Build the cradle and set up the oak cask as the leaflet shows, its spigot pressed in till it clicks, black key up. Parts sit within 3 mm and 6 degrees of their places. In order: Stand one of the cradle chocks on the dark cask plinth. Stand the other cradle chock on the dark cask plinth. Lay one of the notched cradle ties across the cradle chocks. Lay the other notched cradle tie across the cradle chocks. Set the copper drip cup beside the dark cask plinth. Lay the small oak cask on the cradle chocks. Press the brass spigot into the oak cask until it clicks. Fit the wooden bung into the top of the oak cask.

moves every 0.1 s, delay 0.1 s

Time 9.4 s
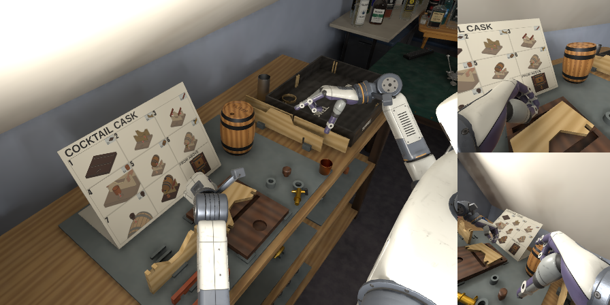C542 R562655465439576479421442521072t515488623i515605624m506544578r490540574l478538571e642684418 L489688424529582549568519429000t516451621i522444622m505451617r488430622l473428609e497684306

Rm500499496l500501489
Rt500502501i500496501r500500495l501500495 Lt502486492i499503500m500495504r500506500l500505500
R493504496499501498500t500512502i500483502r500500498l501500497 L499495497t499523502i499483503m499481507r500497500l500497500
R482509490497501496500t500512501i500483501 L497488493t499525503m499482507
R471515483494502494500t500513500 L499480488503501503500t498528504
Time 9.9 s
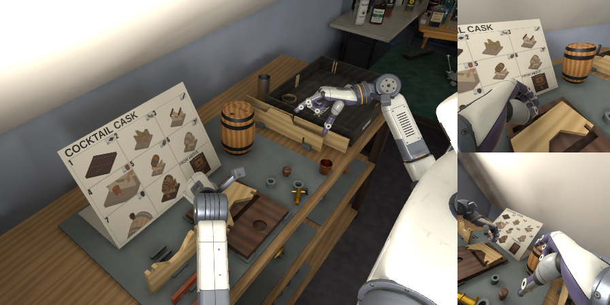C542 R558657464441577477420445523056t515496624i515591626m506543574r490540566l479539560e641684418 L489686423529582549568519429016t515465623i522431625m504436623r488429622l473426609e496684305

R464518479493503492500t500508500 L504477486506501507500m500491502
R459521476492504491500 L510475484508502510500
R457522475492504491500t500502498 L516473484510503513500
R456523475492504490500t500501500i500494500r500500499e477506501 L518473484512503514500t501500500i499501500
R456524475492504490500t500498500i500500501r500500499e472506501 L519473484513503514500
